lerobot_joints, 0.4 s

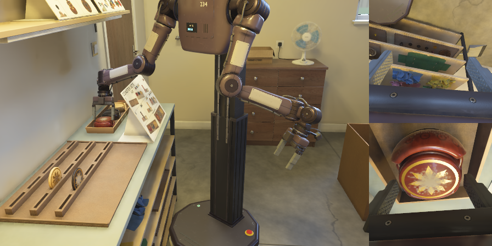R joints 23 13 85 59 38 -84 23, 280 -589 62, 28 22 -93, -60 80 0, 96. L joints 25 -7 137 94 -50 -103 -123, 86 411 70, 35 -29 -89, 64 77 0, 110. Torso joints 944. Base. Camera 1195 914 696, -67 -64 -37, -68 73 -2
{"right_j1.pos": 23.5, "right_j2.pos": 12.7, "right_j3.pos": 84.6, "right_j4.pos": 59.1, "right_j5.pos": 38.2, "right_j6.pos": -83.6, "right_j7.pos": 23.0, "right_grip.pos": 87, "left_j1.pos": 25.3, "left_j2.pos": -6.6, "left_j3.pos": 136.9, "left_j4.pos": 94.1, "left_j5.pos": -49.7, "left_j6.pos": -103.3, "left_j7.pos": -123.3, "left_grip.pos": 100, "t1.pos": 944.1, "forward.pos": 0.0, "left.pos": 0.0, "turn_left.pos": 0.0}

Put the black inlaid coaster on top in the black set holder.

{"right_j1.pos": 21.8, "right_j2.pos": 11.4, "right_j3.pos": 80.6, "right_j4.pos": 64.4, "right_j5.pos": 41.1, "right_j6.pos": -88.7, "right_j7.pos": 23.3, "right_grip.pos": 93, "left_j1.pos": 25.3, "left_j2.pos": -6.6, "left_j3.pos": 136.9, "left_j4.pos": 94.1, "left_j5.pos": -49.7, "left_j6.pos": -103.3, "left_j7.pos": -123.3, "left_grip.pos": 100, "t1.pos": 944.1, "forward.pos": 0.0, "left.pos": -0.1, "turn_left.pos": 0.0}
